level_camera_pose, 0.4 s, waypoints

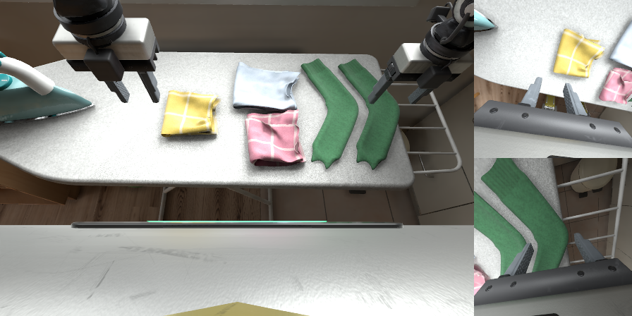R 349 403 328, 0 100 0, 100 0 0, 81. L -169 311 260, 0 100 0, 100 0 0, 43. Base. Head 0 66. Camera 1323, 0 91 41, 100 0 0
R587601332500600500600500500081 L458578315500600500600500500043 B500500500 E500500

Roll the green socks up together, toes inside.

R587608332500600500600500499081
